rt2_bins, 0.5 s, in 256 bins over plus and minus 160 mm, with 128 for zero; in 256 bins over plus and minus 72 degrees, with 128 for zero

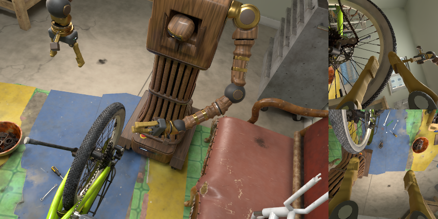R 504 -340 958, 0 0 -100, 0 -100 0, 100. L 524 -33 723, 57 -78 26, -1 31 95, 24. Camera 1149 159 1648, -64 -10 -76, -33 93 15

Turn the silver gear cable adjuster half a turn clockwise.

0 128 128 92 128 128 128 0 128 128 92 128 128 128 194
